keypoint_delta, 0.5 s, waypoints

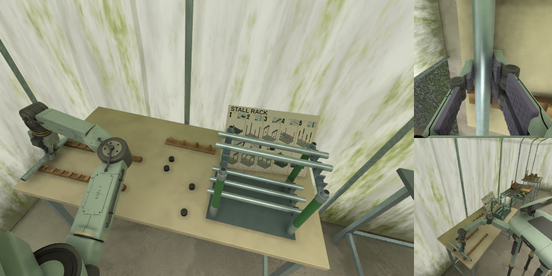R -649 742 603, -24 97 4, 95 24 -19, 21. Base. Camera 781, 6 70 72, 100 -9 0

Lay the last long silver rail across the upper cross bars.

R553418474527507507488496513 B500500500
